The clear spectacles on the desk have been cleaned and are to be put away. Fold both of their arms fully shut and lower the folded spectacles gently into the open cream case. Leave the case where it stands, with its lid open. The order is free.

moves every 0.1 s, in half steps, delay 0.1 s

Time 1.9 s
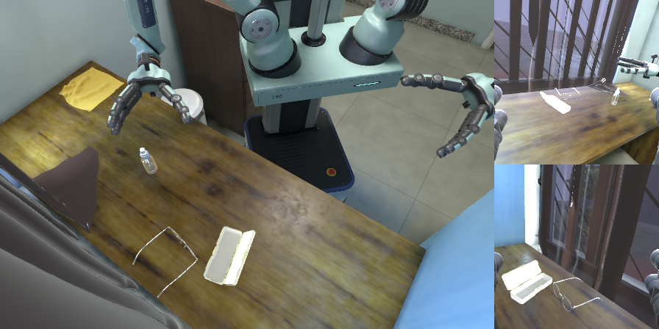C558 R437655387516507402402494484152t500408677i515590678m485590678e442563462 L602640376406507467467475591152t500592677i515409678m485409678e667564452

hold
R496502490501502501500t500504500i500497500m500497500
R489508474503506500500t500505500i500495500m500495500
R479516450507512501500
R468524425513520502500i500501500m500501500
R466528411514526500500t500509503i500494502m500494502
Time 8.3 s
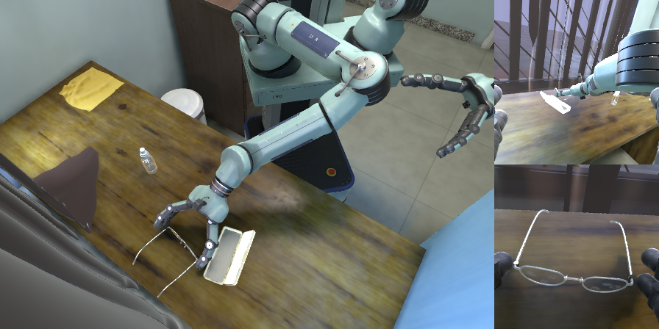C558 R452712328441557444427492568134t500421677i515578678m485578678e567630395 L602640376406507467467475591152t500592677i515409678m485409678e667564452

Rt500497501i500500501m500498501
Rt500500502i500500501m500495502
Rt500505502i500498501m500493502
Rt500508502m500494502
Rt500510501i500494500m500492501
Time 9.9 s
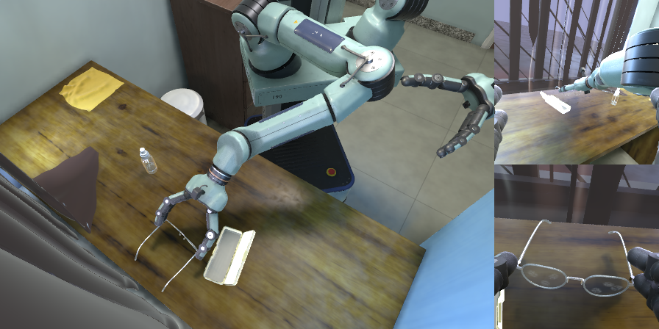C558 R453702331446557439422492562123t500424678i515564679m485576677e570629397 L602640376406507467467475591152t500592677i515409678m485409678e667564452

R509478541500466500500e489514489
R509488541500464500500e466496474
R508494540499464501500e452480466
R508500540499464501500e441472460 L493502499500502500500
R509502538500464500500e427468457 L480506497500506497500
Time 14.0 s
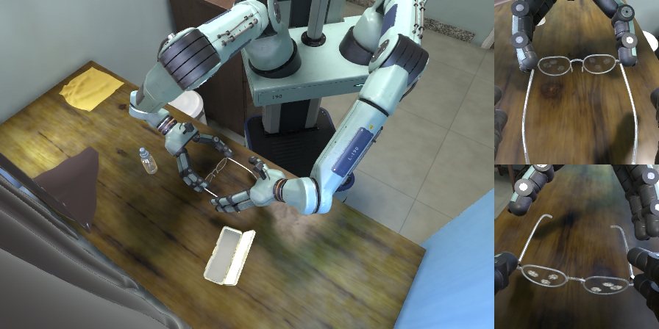C558 R472711385570553452449491414123t500424678i515564679m485575677e470607386 L489711372433557547557500582152t500592677i515409678m485409678e584623399

L479510476493494504500
L478496463489492508500
L472486460484490510500
L469484463483488511500
L464482471480486511500e501474504
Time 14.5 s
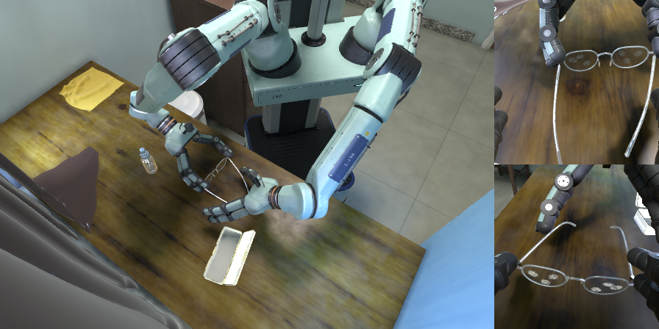C558 R472711385570553452449491414123t500424678i515564679m485575677e470607386 L482711364427557537552511585152t500592677i515409678m485409678e582628399

L462482478480486511500
L461482488483486508500
L463488497487488507500
L467494504493490504500
L474496505496492501500
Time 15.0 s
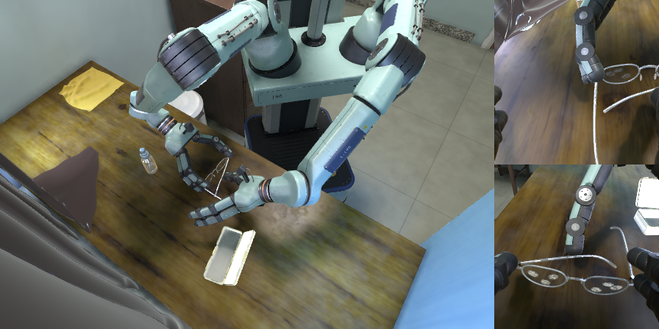C558 R472711385570553452449491414123t500424678i515564679m485575677e470607386 L472708360419555521540527588152t500592677i515409678m485409678e582623400

L483498503
L490498501500496500500
L494500503
hold
hold
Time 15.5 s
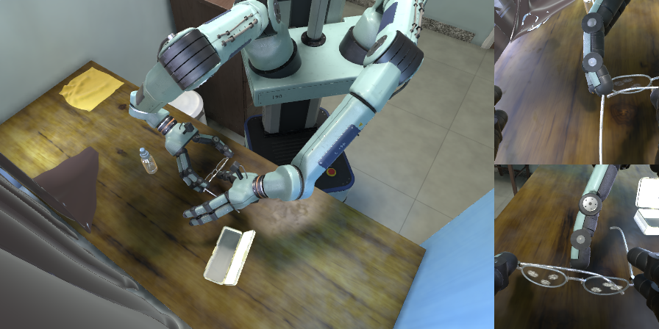C558 R472711385570553452449491414123t500424678i515564679m485575677e470607386 L469707361418555517537527589152t500592677i515409678m485409678e581621400

hold
L518504504510502496500
L537506512521504490500
L544510525533506485500
L542512540538510482500
L550512546527518488500
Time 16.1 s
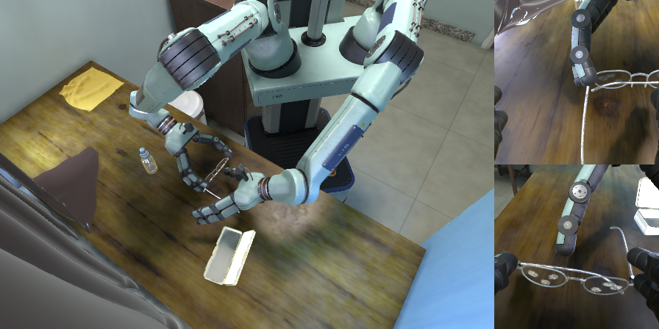C558 R472711385570553452449491414123t500424677i515564679m485575677e470607386 L475709364422557527540513591152t500592677i515409678m485409678e580622401

L560506542510524496500
L560504539503524500500
L552502539500522500500
L546502542500518500500
L542500546500514500500
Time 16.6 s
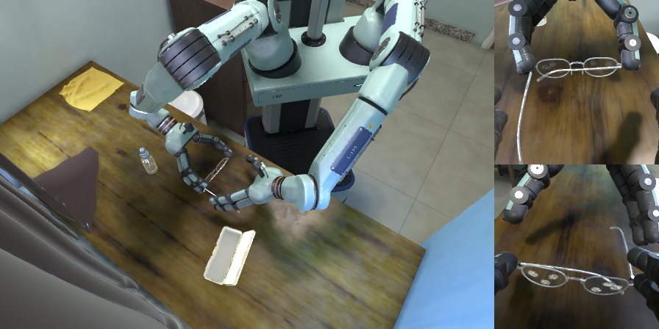C558 R472711385570553452449491414123t500424677i515564679m485575677e470607386 L489711375432557546556500583152t500592677i515409678m485409678e584621399

L533500551501514499500
L523500553501516499500
L511500551500516500500
L501500547500514500500
L492498541500514500500
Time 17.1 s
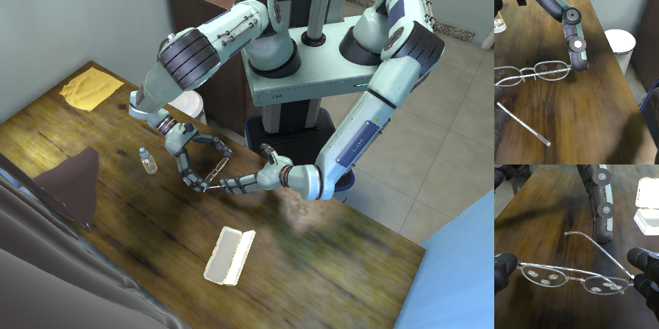C558 R472711385570553452449491414123t500424677i515564679m485575677e470607386 L496711390439557555567501574152t500592677i515409678m485409678e588614400

L488498534501512499500
L490500524501508499500
L494500514500506500500
L497500506
hold
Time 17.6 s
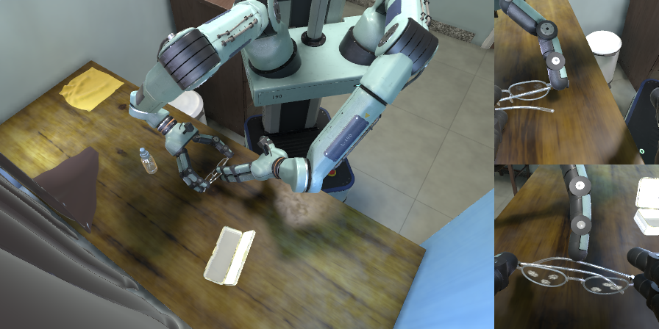C558 R472711385570553452449491414123t500424677i515564679m485575677e470607386 L495711396444557560573500569152t500592677i515409678m485409678e585614401

hold
hold
L516498490
R500496500 L534496481e516494496
R501482499 L558490477
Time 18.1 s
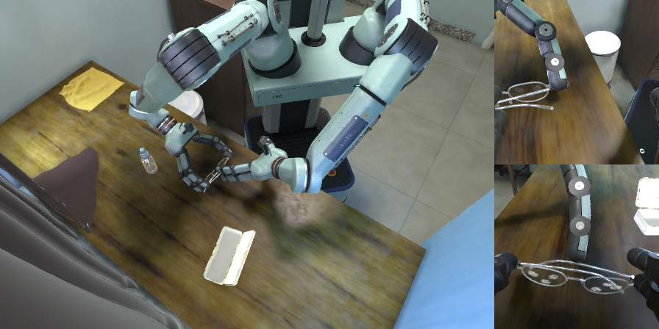C558 R472711385570553452449491414123t500424677i515564679m485575677e470607386 L495711396444557560573500568152t500592677i515409678m485409678e585614400

R503466492501500501500 L574484484
R506452463507496507500e548434512 L579478492
R512444429511492514500e578408519 L575472499
R515452401514488523500e592410522 L576470504
R520468383515486527500e595430519 L579468507
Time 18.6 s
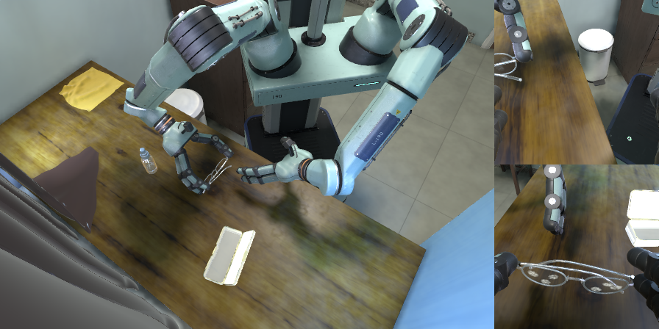C558 R473702378569558457452492413123t500424677i515564679m485575677e480594388 L513706392443557560573500569152t500592677i515409678m485409678e598607400

R521476367517486531500e602462507 L575470505
R521480364517488531500e615500489 L568474504
R523480366515488533500e615528477 L551480503
R524482367514486534500e604544474 L533488502
R524490376511486531500e581554474 L514494503
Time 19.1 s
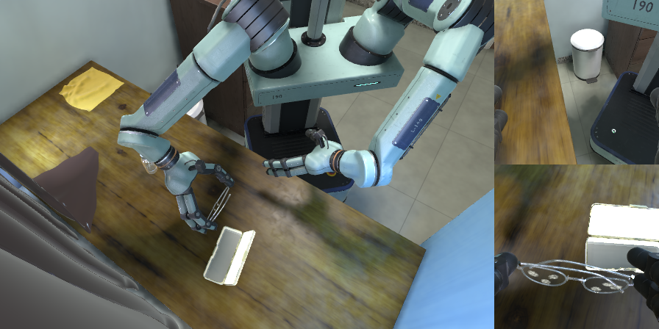C558 R478696345555580476465495406123t500424677i515564679m485575677e506588388 L532699394443557559573500569152t500592677i515409678m485409678e611597402

R520502391510490527500e555560474
R514514425505494520500e533550479 L500500500
R506522463501496510500e517536486
R500520489e506520492
Re503508497
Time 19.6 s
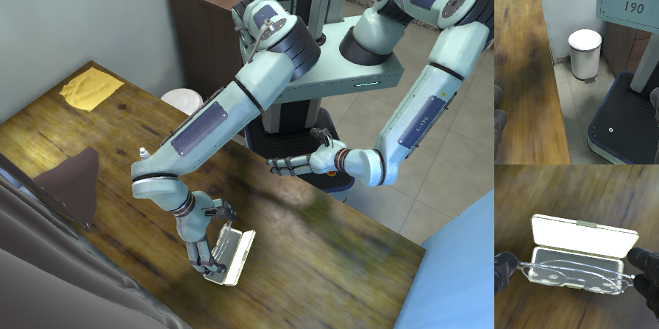C558 R482697322539591487475497403123t500424677i515564679m485575677e519600382 L533698394444557560573500568152t500592677i515409678m485409678e612596402

hold
hold
hold
R497508500
R497518500500502500500
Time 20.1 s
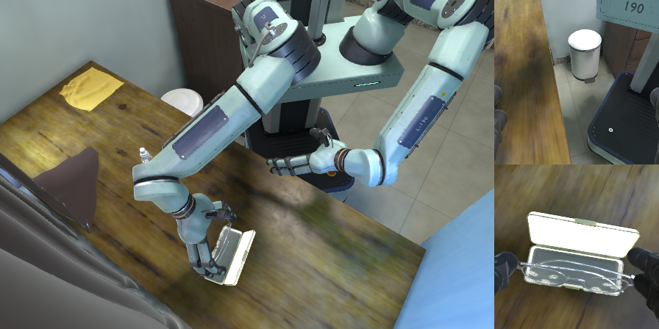C558 R482698321539591486475496403123t500424677i515564679m485575677e519601382 L533698394444557560573500568152t500592677i515409678m485409678e612596402

R497530500499502499500
R500536500
R499536501
R497532500
R500528500
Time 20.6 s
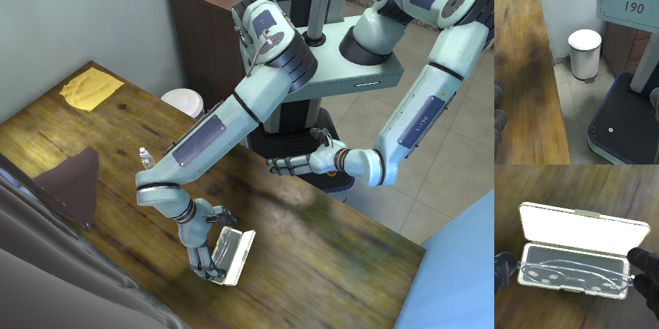C558 R481705321539591486474496403123t500424677i515564679m485575677e518605380 L533698394444557560573500568152t500592677i515409678m485409678e612596402

R500522500
R500514500
R500508500
hold
hold
